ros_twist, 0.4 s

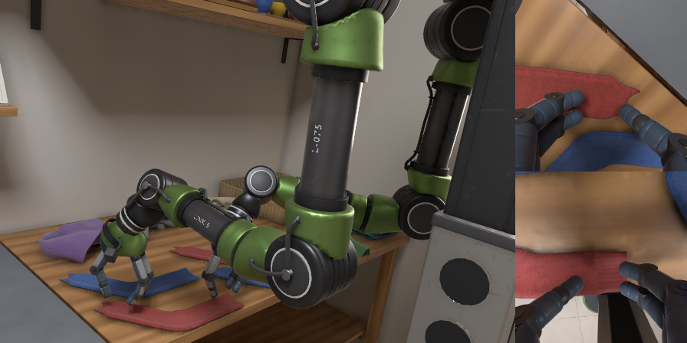R 358 68 45, 2 0 -100, 0 -100 0, 37, tips 0 -27 146, 12 27 147, -12 27 147. L 458 260 46, -1 0 -100, 83 56 -1, 37, tips 0 27 145, 12 -26 147, -12 -26 147. Base. Camera -266 745 533, 63 -74 -23, -74 -66 13

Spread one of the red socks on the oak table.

right_twist: {linear: {x: -0.001, y: 0.001, z: -0.022}, angular: {x: 0.00, y: 0.00, z: 0.00}}
right_gripper: {position: 0.037}
right_thumb: {thumb_x: 0.000, thumb_y: 0.000, thumb_z: 0.000}
right_index: {index_x: 0.000, index_y: 0.000, index_z: 0.000}
right_middle: {middle_x: 0.000, middle_y: 0.000, middle_z: 0.000}
left_twist: {linear: {x: -0.003, y: 0.002, z: -0.023}, angular: {x: 0.00, y: 0.00, z: 0.00}}
left_gripper: {position: 0.037}
left_thumb: {thumb_x: 0.000, thumb_y: 0.000, thumb_z: 0.000}
left_index: {index_x: 0.000, index_y: 0.000, index_z: 0.000}
left_middle: {middle_x: 0.000, middle_y: 0.000, middle_z: 0.000}
cmd_vel: {linear: {x: 0.000, y: 0.000}, angular: {z: 0.000}}
